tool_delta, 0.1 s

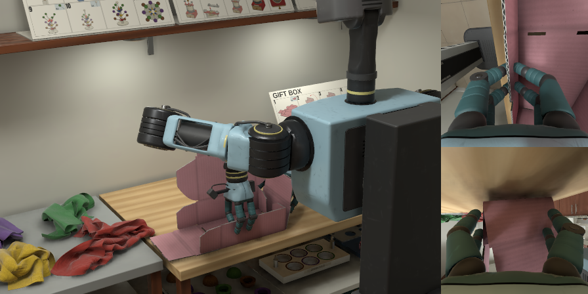R 130 771 1755, -59 49 -64, 72 -3 -69, 105, tips 19 -61 131, 19 61 131, -19 59 132, -19 -64 130. L 32 777 1596, 6 99 -11, -45 12 88, 0, tips 19 4 128, 19 -8 131, -19 -7 131, -19 5 129. Base. Camera 827, -1 32 95, 100 3 0

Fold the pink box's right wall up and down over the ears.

R500501501499499500499t500500500i500500500m500502500r500504502 L499502507500501501500t500479486i500538471m500536472r500466474 B500500500
